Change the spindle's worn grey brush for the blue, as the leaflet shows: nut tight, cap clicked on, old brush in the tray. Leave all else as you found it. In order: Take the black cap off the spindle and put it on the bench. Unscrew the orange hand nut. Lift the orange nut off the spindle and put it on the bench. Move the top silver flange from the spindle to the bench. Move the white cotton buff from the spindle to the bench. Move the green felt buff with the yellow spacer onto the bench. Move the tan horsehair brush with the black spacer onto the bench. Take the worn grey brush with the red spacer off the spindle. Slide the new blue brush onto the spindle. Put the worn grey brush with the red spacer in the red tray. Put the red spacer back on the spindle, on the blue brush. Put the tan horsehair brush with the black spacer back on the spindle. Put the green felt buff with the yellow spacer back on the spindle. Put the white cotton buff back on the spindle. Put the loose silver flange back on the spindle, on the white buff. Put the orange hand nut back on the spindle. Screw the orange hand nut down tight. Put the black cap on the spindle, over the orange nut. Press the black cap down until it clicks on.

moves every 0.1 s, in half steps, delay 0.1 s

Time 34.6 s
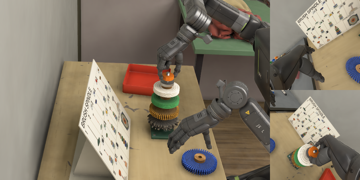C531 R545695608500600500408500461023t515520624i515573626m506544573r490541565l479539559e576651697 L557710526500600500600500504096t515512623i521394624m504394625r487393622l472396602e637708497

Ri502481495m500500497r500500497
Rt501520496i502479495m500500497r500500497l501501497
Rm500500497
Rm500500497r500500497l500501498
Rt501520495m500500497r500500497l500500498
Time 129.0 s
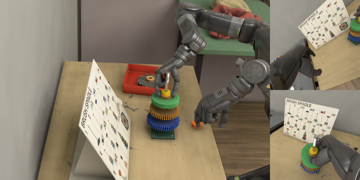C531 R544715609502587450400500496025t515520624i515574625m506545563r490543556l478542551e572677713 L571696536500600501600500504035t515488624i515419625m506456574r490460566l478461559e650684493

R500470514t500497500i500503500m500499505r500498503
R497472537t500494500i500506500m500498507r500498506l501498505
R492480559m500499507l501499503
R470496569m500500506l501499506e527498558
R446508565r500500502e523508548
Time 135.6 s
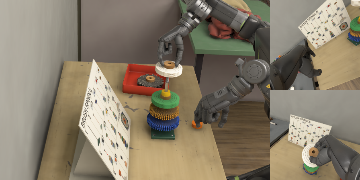C531 R545683608502587450400500496021t515522624i515571625m506545563r490543556l478542551e577655712 L571696536500600501600500504035t515488624i515419625m506456574r490460566l478461559e650684493

R501504504
R501506504e501498501
R503508503
R503508503
R501510501
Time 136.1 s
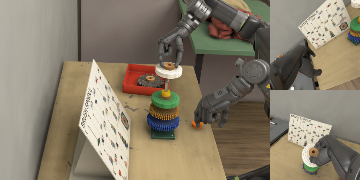C531 R545685609502587450400500496021t515522624i515571625m506545563r490543556l478542551e577656712 L571696536500600501600500504035t515488624i515419625m506456574r490460566l478461559e650684493

R500508503
R503508503
R503508503
R503508503
R501508501
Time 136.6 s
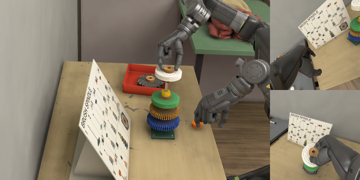C531 R545688609502587450400500496021t515522624i515571625m506545563r490543556l478542551e577657713 L571696536500600501600500504035t515488624i515419625m506456574r490460566l478461559e650684493

R501508501
R503510503
R503510503
R501508504
R501508501
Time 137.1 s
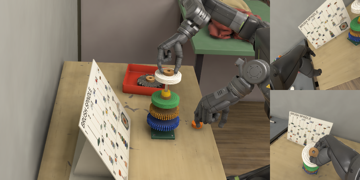C531 R545691609502587450400500496021t515522624i515571625m506545563r490543556l478542551e576658713 L571696536500600501600500504035t515488624i515419625m506456574r490460566l478461559e650684493

R503508503
R503508503
R503508503
R503510503
R501510501
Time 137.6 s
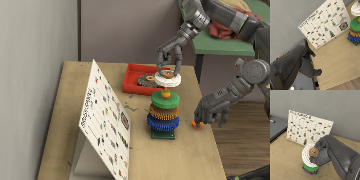C531 R545693609502587450400500496021t515522624i515571625m506545563r490543556l478542551e576660713 L571696536500600501600500504035t515488624i515419625m506456574r490460566l478461559e650684493

R501510501
R503506503
hold
hold
R503510503
R501524501
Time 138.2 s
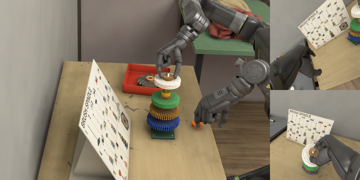C531 R545695609502587450400500496021t515522624i515571625m506545563r490543556l478542551e576661713 L571696536500600501600500504035t515488624i515419625m506456574r490460566l478461559e650684493

R501532501
R503530503
R503524503
R503516503
hold
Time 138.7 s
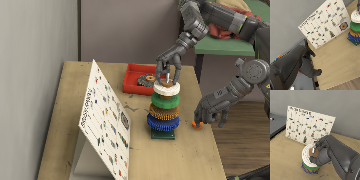C531 R545703609502587450400500496021t515522624i515571625m506545563r490543556l478542551e575665713 L571696536500600501600500504035t515488624i515419625m506456574r490460566l478461559e650684493

hold
hold
Rt500508499i501492499
Rt500499500i500499500
Ri500501500
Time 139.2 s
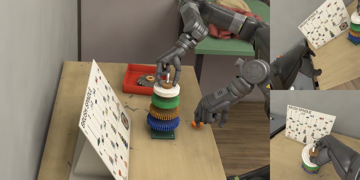C531 R545703609502587450400500496022t515522624i515572625m506545563r490543556l478542551e575665713 L571696536500600501600500504035t515488624i515419625m506456574r490460566l478461559e650684493

R501496501t500498500i500501500
Rt500498500i500501500
R501492501t500497500i500502500
R503476503t500495500i500505500m500499504r500498503l501498502
R503456503t500498500i500503500m500500506r500499503l500499503
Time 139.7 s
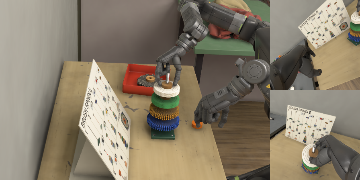C531 R545702609502587450400500496027t515518624i515576625m506544564r490543557l478542552e575664713 L571696536500600501600500504035t515488624i515419625m506456574r490460566l478461559e650684493

R501438501t500494500i500507500m500500506r500498506l501498505e508466494
R499432504t500491500i500509500m500500506l500499503e510462499
R492452511m500499505
R483480523r500500502l500500502
R466514540m500500502r500500502
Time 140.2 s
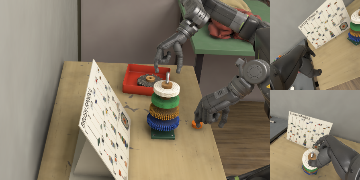C531 R543690611502587450400500496042t515508624i515586625m506543573r490541563l478540557e577658714 L571696536500600501600500504035t515488624i515419625m506456574r490460566l478461559e650684493

R452536554r500500502
R442552564r500500502l500500501
R436556569l500500501
R435558571
R435558571r500499501
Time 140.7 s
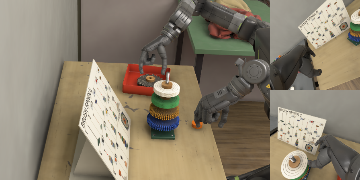C531 R528702626503587450400500496043t515507624i515586625m506544574r490541565l478540559e579669726 L571696536500600501600500504035t515488624i515419625m506456574r490460566l478461559e650684493

R434556569l501499501
R434556569
R435558571e510528521
R435558571e508528517
R435556571
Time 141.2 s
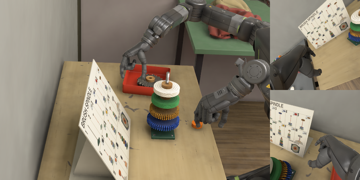C531 R511718643503587450400500496043t515507624i515586625m506544574r490540566l479539560e582678732 L571696536500600501600500504035t515488624i515419625m506456574r490460566l478461559e650684493

R435558571
R434558572
R435556571
R436556569
R435558568
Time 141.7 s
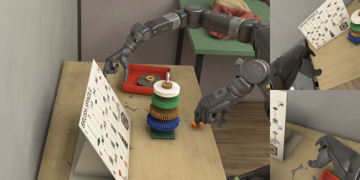C531 R494733661503586450400501496043t515507624i515586625m506544574r490540566l479539560e581688732 L571696536500600501600500504035t515488624i515419625m506456574r490460566l478461559e650684493

R441558562
R449558554
R467550535
R486542517
R499522504
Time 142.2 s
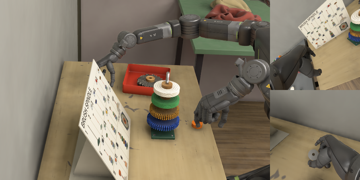C531 R482747672503586450400501496043t515507624i515586625m506544574r490540566l479539560e579698726 L571696536500600500600500504035t515488624i515419625m506456574r490460566l478461559e650684493

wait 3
R501498501
hold
hold
R501498499
hold
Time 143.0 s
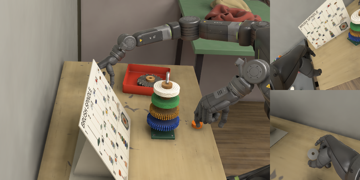C531 R482748672502587450400500496043t515507624i515586625m506544574r490540566l479539560e579698726 L571696536500600501600500504035t515488624i515419625m506456574r490460566l478461559e650684493

hold
hold
R501508501
R504518501t500503500i500497500
R504524501t500505500i500495500
R501520501
